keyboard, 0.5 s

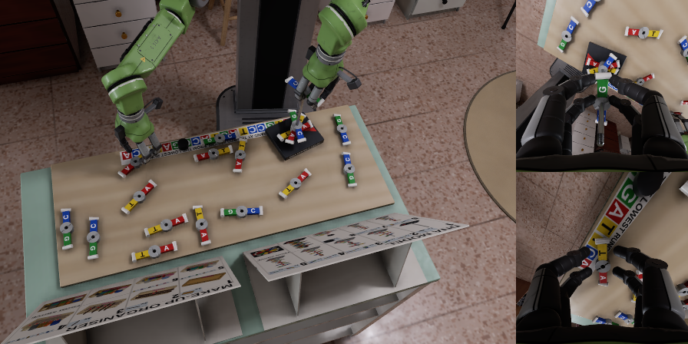R -252 1011 635, -3 100 -3, 78 0 -63, 32, tips 18 -24 146, 18 24 146, -18 24 147, -18 -24 147. L 185 841 699, -5 100 7, -66 2 -75, 18, tips 18 18 146, 18 -16 146, -18 -17 146, -18 18 146. Base. Camera 1063, 5 87 50, 100 -6 0

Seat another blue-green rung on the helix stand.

L> f83 x15
